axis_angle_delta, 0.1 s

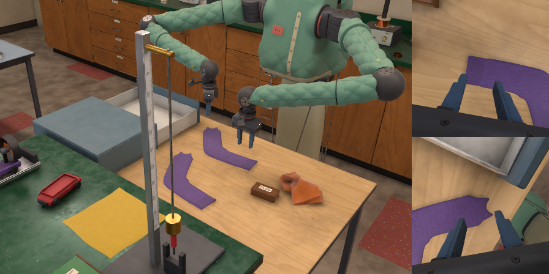R 519 -169 106, 0 0 -100, -79 -62 0, 46. L 666 153 121, 0 0 -100, 10 -99 0, 42. Base. Camera 1967 1015 1065, -66 -55 -51, -64 76 2

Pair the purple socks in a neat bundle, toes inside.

right position: -0.3 1.5 -1.6; rotation: 0.02 -0.09 1.00 2.0
left position: -2.1 1.3 -3.1; rotation: -0.33 -0.23 0.91 0.4
base: 0.0 0.0 0.0
